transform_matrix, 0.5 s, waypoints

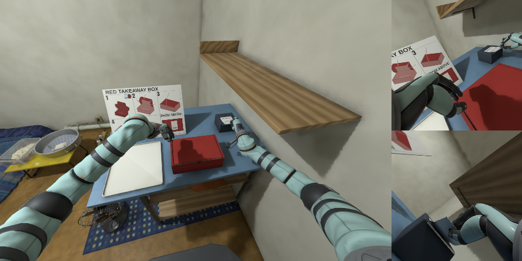R 682 -348 903, 81 -14 -57, 57 0 82, 0, tips 13 34 104, 18 42 105, 4 43 105. L 570 6 947, -7 -42 -90, -99 17 0, 12, tips 13 -28 104, 18 -52 105, 4 -52 105. Base. Head -11 36. Camera 141 -18 1387, 72 -15 -68, -19 -98 2
right matrix: 0.112 0.573 0.812 0.682 0.991 -0.001 -0.136 -0.348 -0.077 0.819 -0.568 0.903; gripper: 0.000; thumb: 0.013 0.034 0.104; index: 0.018 0.042 0.105; middle: 0.004 0.043 0.105
left matrix: -0.152 -0.985 -0.075 0.570 -0.891 0.170 -0.421 0.006 0.427 0.003 -0.904 0.947; gripper: 0.012; thumb: 0.013 -0.028 0.104; index: 0.018 -0.052 0.105; middle: 0.004 -0.052 0.105
base: 0.000 0.000 0.000
head: -0.188 0.630

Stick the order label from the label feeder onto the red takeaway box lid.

right matrix: 0.110 0.572 0.813 0.644 0.991 0.001 -0.135 -0.292 -0.078 0.820 -0.567 0.966; thumb: 0.014 0.043 0.100; index: 0.017 0.034 0.102; middle: 0.004 0.040 0.103
left matrix: -0.139 -0.988 -0.066 0.569 -0.893 0.154 -0.423 0.006 0.428 0.000 -0.904 0.947; gripper: 0.015; thumb: 0.013 -0.025 0.104; index: 0.018 -0.053 0.105
base: -0.001 0.001 0.000
